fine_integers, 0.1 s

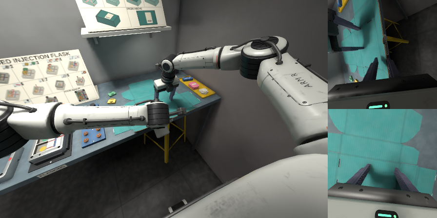R 636 -232 817, 23 2 -97, 10 -99 0, 92. L 480 -128 836, 58 -15 -80, -82 -7 -57, 32. Base. Head -22 44. Camera 144 -30 1253, 67 -27 -69, -38 -93 0
63649,-23202,81712,-31047,-1606,-3651,9204,47999,-12836,83599,-19444,19022,-7816,3242,0,0,0,-3892,7664

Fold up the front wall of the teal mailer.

63126,-23308,80124,-31133,-1722,-3301,9227,49150,-12846,84876,-19784,19235,-7572,2525,16,-6,-1,-3888,7658
